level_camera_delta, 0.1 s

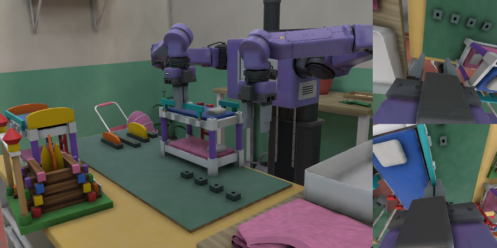R -24 222 1127, 0 100 0, -78 0 -62, 8. L 183 249 939, 0 100 0, -62 0 78, 50. Base. Camera 440, -1 25 97, 100 3 0

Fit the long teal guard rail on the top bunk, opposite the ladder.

R500508500500500500492 L500500500500500500500 B500500500
